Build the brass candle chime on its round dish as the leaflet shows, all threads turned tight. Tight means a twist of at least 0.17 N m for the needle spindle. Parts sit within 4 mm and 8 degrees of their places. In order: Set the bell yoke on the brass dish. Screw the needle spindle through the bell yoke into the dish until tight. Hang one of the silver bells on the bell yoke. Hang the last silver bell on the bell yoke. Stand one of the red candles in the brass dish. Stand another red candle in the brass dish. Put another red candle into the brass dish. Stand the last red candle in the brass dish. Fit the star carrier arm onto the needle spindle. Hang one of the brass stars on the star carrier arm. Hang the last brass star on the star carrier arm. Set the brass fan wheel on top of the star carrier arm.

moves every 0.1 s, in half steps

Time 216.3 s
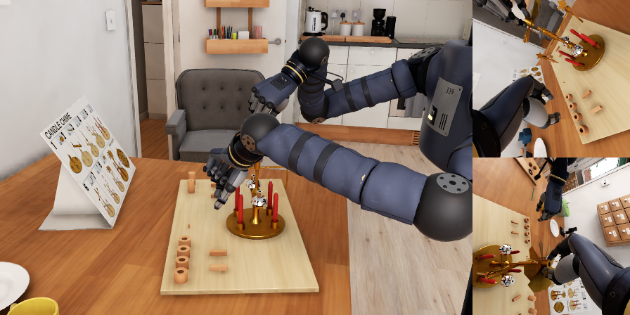C520 R515576514461590522439493421009t515528624i516560625m507545563r490543556l478542551e562581585 L492599465457590503507507400019t515477625i515430626m507457574r490460566l479461560e573567391

hold
hold
hold
R498500497503498498500
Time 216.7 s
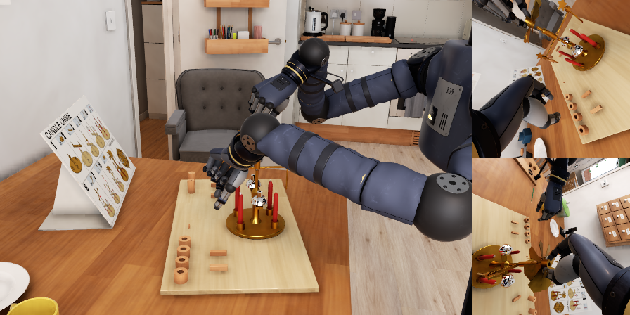C520 R515576514461589522439493421009t515528624i516560625m507545563r490543556l478542551e562581585 L492599465457590503507507400019t515477625i515430626m507457574r490460566l479461560e573567391

R497502492506498495500
R500506493
R500510497
R501510502
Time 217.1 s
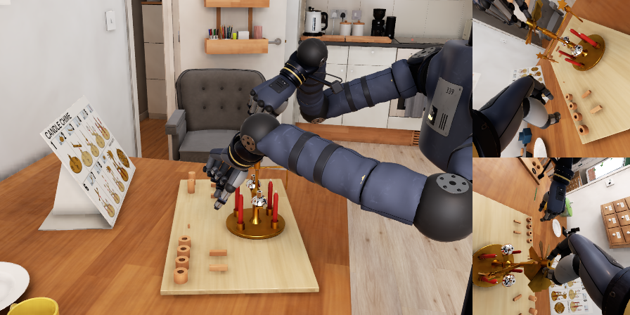C520 R515577513463590524440497420009t515528624i516560625m507545563r490543556l478542551e561581583 L492599465457590503507507400019t515477625i515430626m507457574r490460566l479461560e573567391

R501508502
R500506500
R500506500
R500508500t500511497
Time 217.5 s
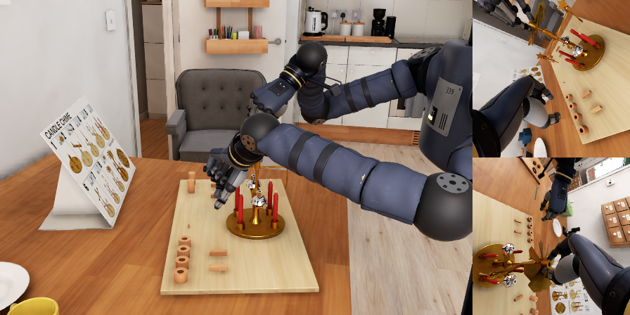C520 R514579513463590524440497420009t515528624i516560625m507545563r490543556l478542551e562582584 L492599465457590503507507400019t515477625i515430626m507457574r490460566l479461560e573567391

R502510499
R502510499
R500510500
R500508500
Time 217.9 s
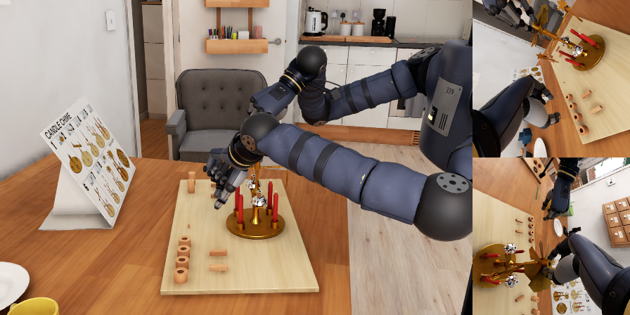C520 R514582513463590524440497420009t515528624i516560625m507545563r490543556l478542551e563583584 L492599465457590503507507400019t515477625i515430626m507457574r490460566l479461560e573567391

R501506502
R503504500
R502504499
hold
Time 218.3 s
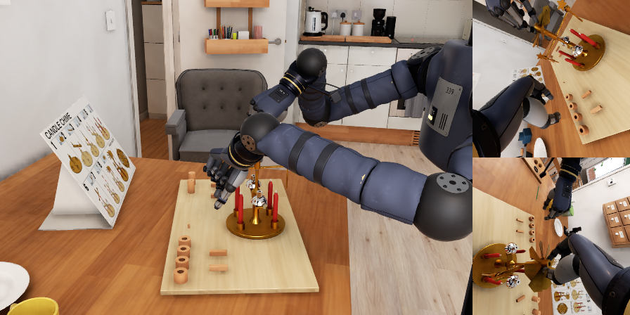C520 R515583513463590524440496420009t515528624i516560625m507545563r490543556l478542551e563584585 L492599465457590503507507400019t515477625i515430626m507457574r490460566l479461560e573567391

R500502500
hold
hold
R500500500500502497500
hold
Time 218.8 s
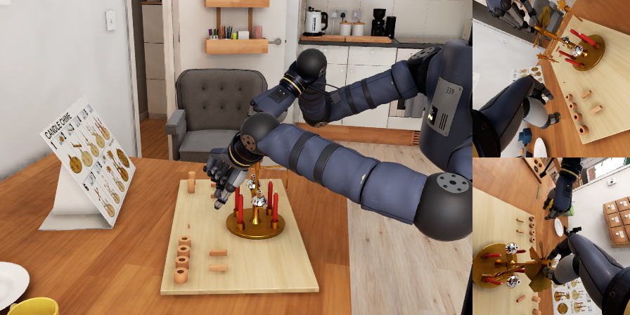C520 R515583513464590524439497421009t515529624i516560625m507545563r490543556l478542551e563584584 L492599465457590503507507400019t515477625i515430626m507457574r490460566l479461560e573567391

R500500500500502500500
R500500500500504500500
hold
hold
